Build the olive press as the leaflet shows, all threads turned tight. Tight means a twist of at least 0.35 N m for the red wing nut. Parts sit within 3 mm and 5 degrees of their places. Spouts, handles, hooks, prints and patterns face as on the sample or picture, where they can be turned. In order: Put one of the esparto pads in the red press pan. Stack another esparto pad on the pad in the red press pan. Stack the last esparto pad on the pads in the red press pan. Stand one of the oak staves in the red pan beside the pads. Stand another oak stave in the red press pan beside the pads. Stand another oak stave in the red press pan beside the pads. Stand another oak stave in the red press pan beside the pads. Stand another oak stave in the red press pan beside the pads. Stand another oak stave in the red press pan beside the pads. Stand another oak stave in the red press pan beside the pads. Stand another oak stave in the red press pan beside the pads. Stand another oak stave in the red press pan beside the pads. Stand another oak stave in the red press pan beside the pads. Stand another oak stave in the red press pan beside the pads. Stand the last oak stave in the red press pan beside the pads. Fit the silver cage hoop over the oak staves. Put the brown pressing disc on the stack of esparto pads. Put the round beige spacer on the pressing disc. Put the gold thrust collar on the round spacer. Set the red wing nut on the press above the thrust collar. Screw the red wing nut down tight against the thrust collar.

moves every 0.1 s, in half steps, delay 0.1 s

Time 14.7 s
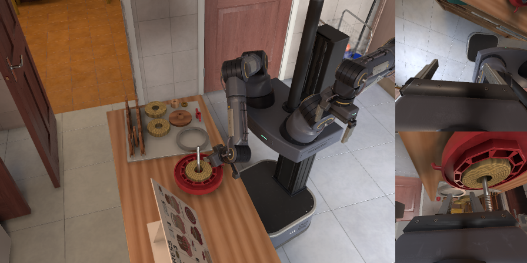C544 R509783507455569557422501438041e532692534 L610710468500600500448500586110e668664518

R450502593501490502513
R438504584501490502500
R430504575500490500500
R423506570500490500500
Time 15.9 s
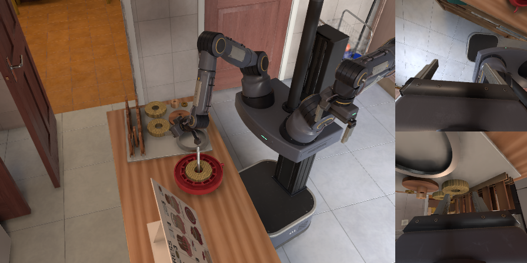C544 R462787551443568546438501422054e510679560 L609710468500600500448500586110e668665518

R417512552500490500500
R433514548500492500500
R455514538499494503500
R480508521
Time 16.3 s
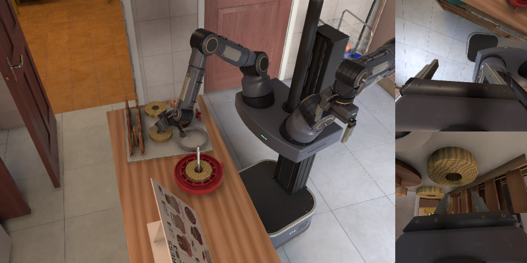C544 R445789562439567542443501418054e504681567 L609710468500600500448500586110e668665518

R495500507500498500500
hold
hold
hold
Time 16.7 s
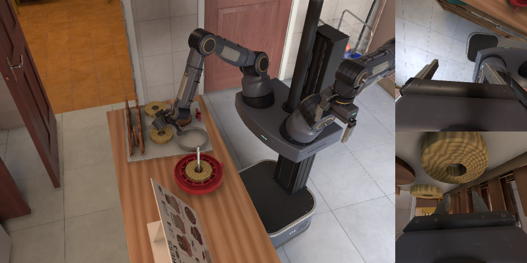C544 R442791564438567541445500416054e503682568 L609710468500600500448500586110e668665518

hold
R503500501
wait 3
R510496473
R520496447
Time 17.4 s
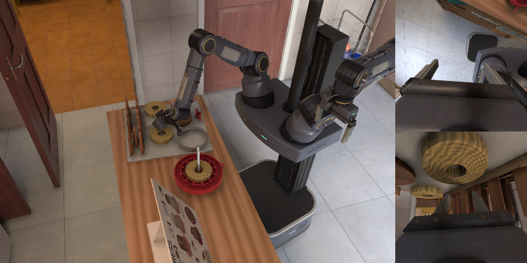C544 R442791564438567541445500416054e503682568 L609710468500600500448500586110e668665518

R523498436
R519502450
R512500472
R506500490
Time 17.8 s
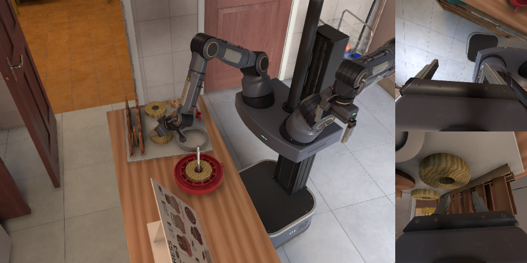C544 R446791553438567541445500416054e505684562 L609710468500600500448500586110e668665518

hold
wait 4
R499498503
hold
hold
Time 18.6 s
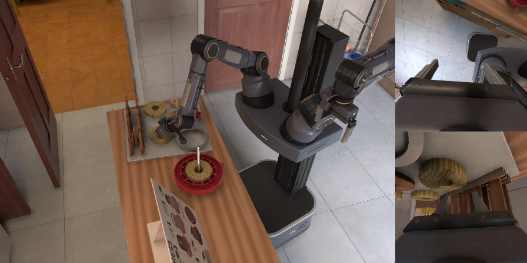C544 R446791551438567541445500416054e505685561 L609710468500600500448500586110e668665518

hold
R502516503
R500532504
R500536504
R501530502
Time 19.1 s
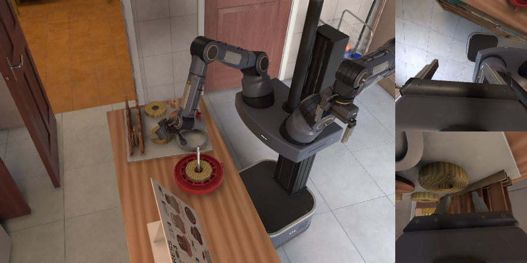C544 R446794551438567541445500416054e504687560 L609710468500600500448500586110e668665518

R501520502
R501508502
hold
R501500502
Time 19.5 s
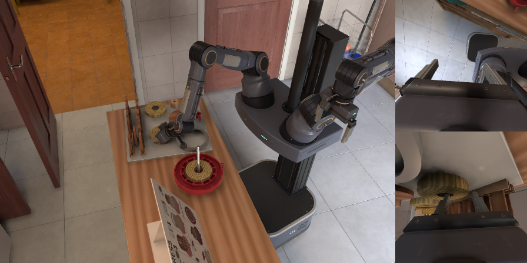C544 R446799552438567541445500416054e503690558 L609710468500600500448500586110e668665518

R501500502500500500460
R501498502500500500460
R501498502500500500460
hold
R501500502500500500460
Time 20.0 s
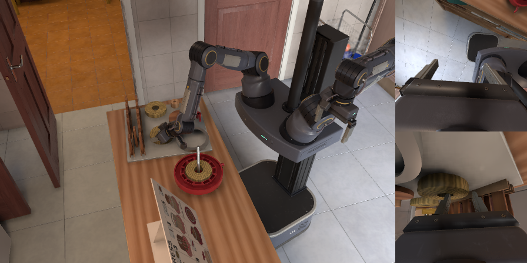C544 R446799552438567541445500416044e503690558 L609710468500600500448500586110e668665518

R501498502500500500460
hold
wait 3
R491474496
R484448484
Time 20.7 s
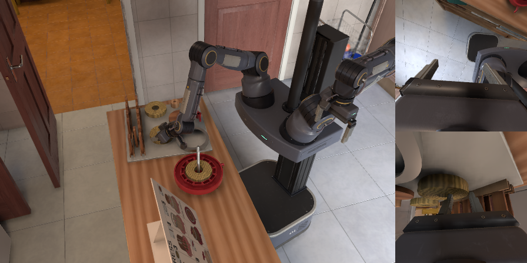C544 R446799552438567541445500416039e503690558 L609710468500600500448500586110e668665518

R493428465
R514424448
R533426437
R550432434
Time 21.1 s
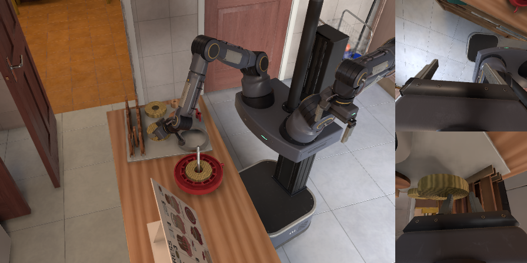C544 R445786545438567541445500416039e506684561 L609710468500600500448500586110e668665518

R557436435e531476489
R558436437
R555436439
R555438439
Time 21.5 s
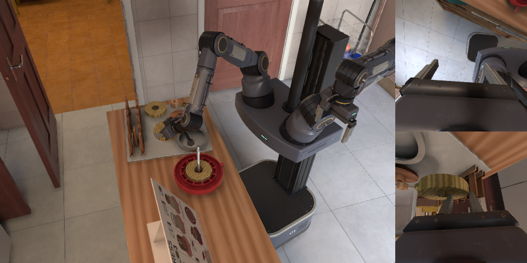C544 R456772530438567541445500416039e514678558 L609710468500600500448500586110e668665518

R556436438
R556438438
R556438438
R557438435
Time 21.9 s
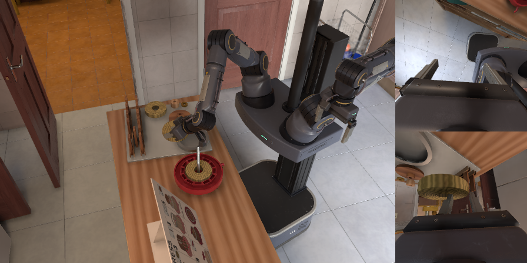C544 R468759516438567541445500416039e521675555 L609710468500600500448500586110e668665518

R557444435
R560452431
R559468427
R557484426
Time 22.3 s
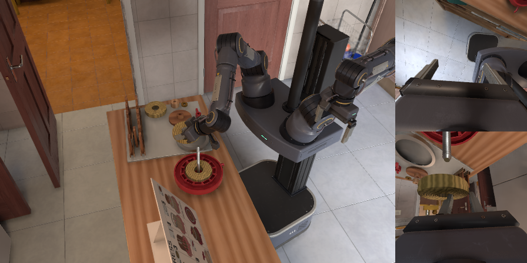C544 R480747501438567541445500417039e529676548 L609710468500600500448500586110e668664518

R545506442
R529522462
R512518484
hold
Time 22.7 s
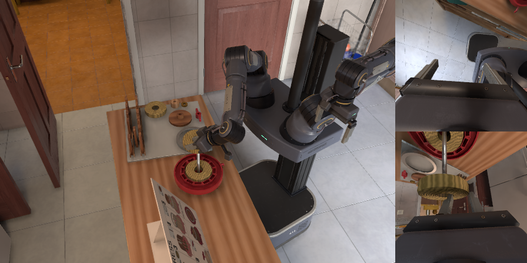C544 R490747488438567541445501417039e535684538 L610710467500600500448500586110e668665518

hold
hold
R501528502
R501558502
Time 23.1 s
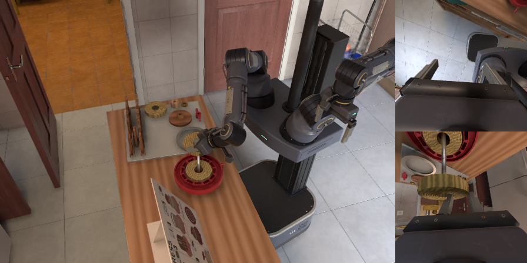C544 R490748487438567541445500416039e536685537 L609710468500600500448500586110e668665518

R500582504
R500590504
R502596503
R502594503e488552479
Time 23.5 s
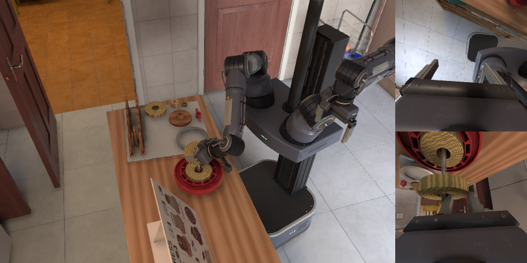C544 R490764487438567541445500417039e534691534 L609710468500600500448500586110e668665518

R502578503
R499560503
R501532502
hold
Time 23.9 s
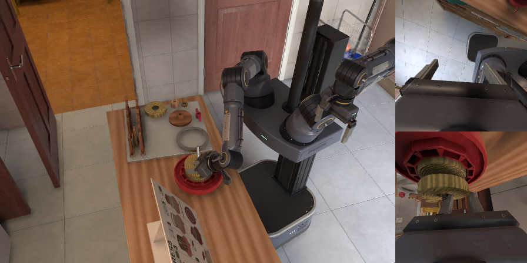C544 R490782487438567541445500416039e533701530 L609710468500600500448500586110e668665518

hold
hold
hold
R502508503
R503516505500502500510
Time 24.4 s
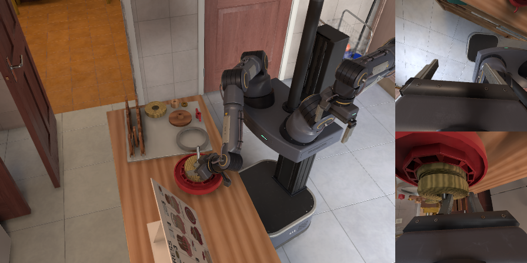C544 R491783487438567541445500416039e533702529 L609710468500600500448500586110e668665518

R501512506500502500504
R500502504500500500500
hold
hold
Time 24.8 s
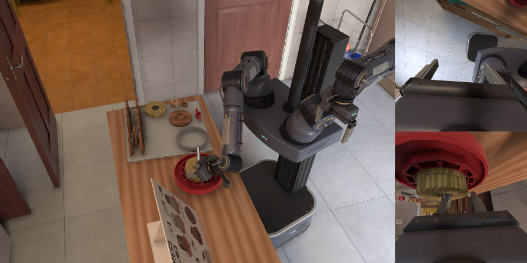C544 R491786487438567541445500417048e533703529 L609710467500600500448500586110e668665518

hold
R501498502
hold
hold
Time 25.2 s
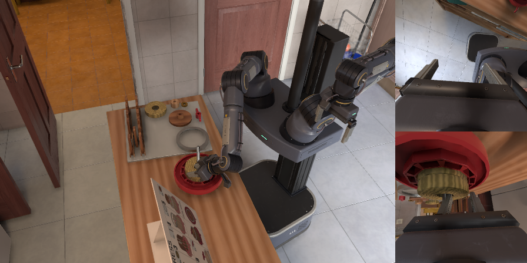C544 R491786488438567541445500417043e533703529 L609710468500600500448500586110e668665518

hold
R504472491
R506444474
R499426454
R491420448
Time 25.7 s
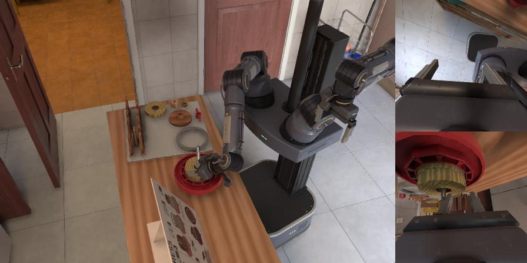C544 R491780485438567541445500417043e534702529 L609710468500600500448500586110e668664518

R477414481
R470408524
R464412562
R464426578
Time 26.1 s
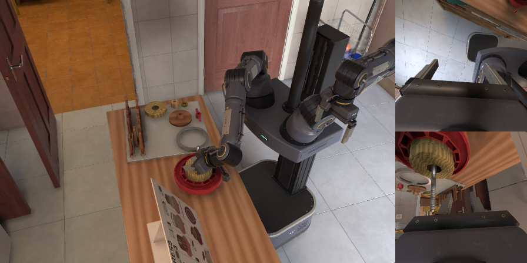C544 R487762480438567541445501417043e535698530 L609710467500600500448500586110e668665518

R461446589
R461468596500500500510
R458490603e464440574
R455508602
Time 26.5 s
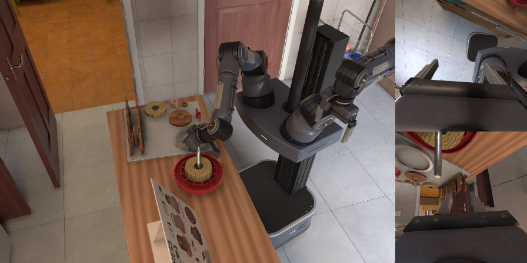C544 R479751499438567541445500416043e529679545 L610710468500600500448500586110e668664518

R457522601
R458530600
R459536597
R458542596
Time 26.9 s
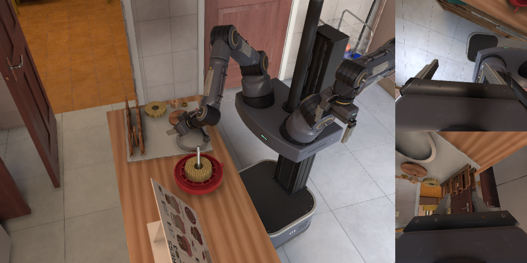C544 R469755520438567541445500416053e522671558 L609710468500600500448500586110e668664518

R457544598
R459542597
R461540596
R459542597
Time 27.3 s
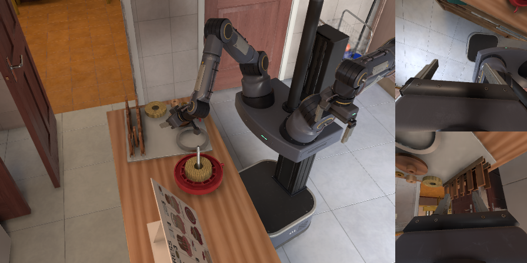C544 R461764540438567541445500417053e517669567 L609710468500600500448500586110e668664518

R460542595
R460542595
R460542595
R460542595
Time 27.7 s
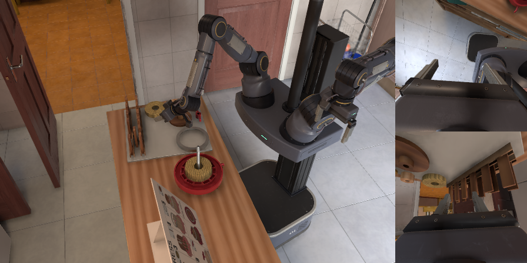C544 R452773561438567541445500417053e512669574 L609710468500600500448500586110e668665518

R459542597e465518532
R459542597e463522533
R460542595e463524533
R462540591
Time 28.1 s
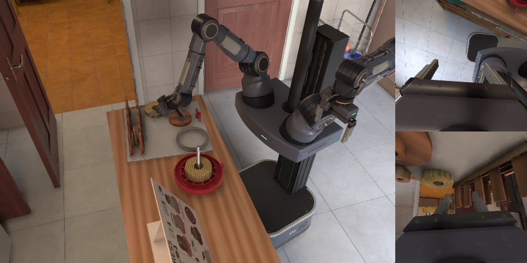C544 R443783581438567541445500417053e504673580 L609710468500600500448500586110e668664518

R468532576
R476524558
R487512530
hold
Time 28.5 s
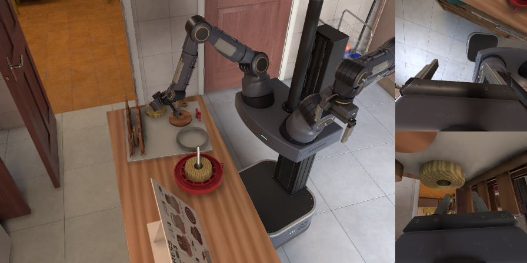C544 R436790597438567541445500417053e498678586 L609710468500600500448500586110e668664518

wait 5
R503498501
hold
hold
hold
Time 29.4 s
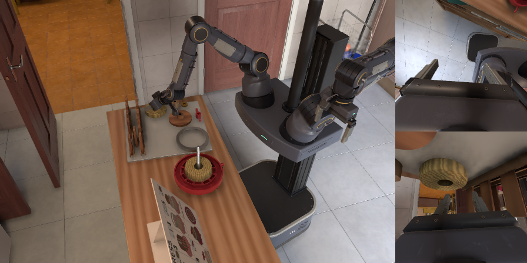C544 R435791599438567541445500417053e498678587 L609710468500600500448500586110e668664518

R501516502
R501532502
R501536502
R501530502
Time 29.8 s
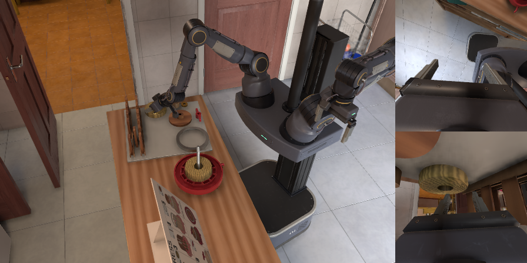C544 R435795599438567541445500417053e496681586 L609710468500600500448500586110e668664518

R502518503
R503508501
hold
hold
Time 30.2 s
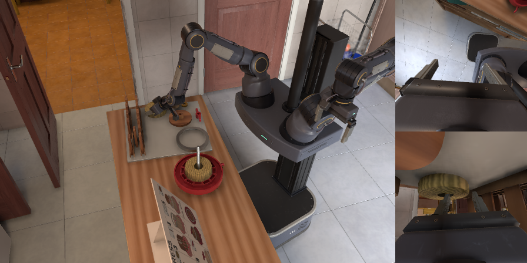C544 R435799599438567541445500417053e494685585 L609710468500600500448500586110e668664518

R501498502500500500460
R501498502500500500460
R501498502498500501460
hold
R503500501500500500460
R503500501500500500490
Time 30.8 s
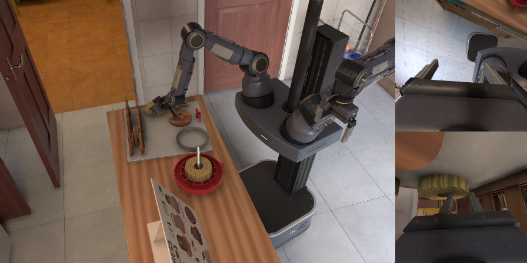C544 R435799599438567541445500417038e494685585 L609710468500600500448500586110e668664518

R501500502500500500490
R501500502500500500490
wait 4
R504472495
R510444485
R522434458
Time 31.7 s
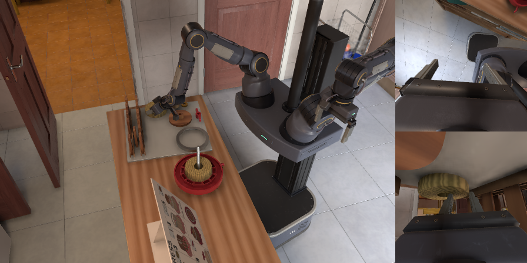C544 R436797599438567541445500417038e495683585 L609710468500600500448500586110e668665518

R536442431
R543450415
R547454413
R546454411
